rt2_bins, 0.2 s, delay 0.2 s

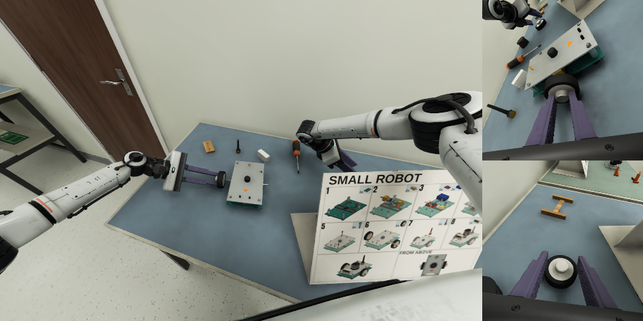R 458 -523 901, -34 -75 -56, -91 41 0, 52. L 536 7 885, -1 -87 -50, -82 29 -50, 23. Base. Camera 149 -16 1367, 68 -14 -72, -20 -98 0

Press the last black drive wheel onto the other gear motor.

0 127 128 126 128 128 128 151 128 128 128 128 128 128 255 128 128 128
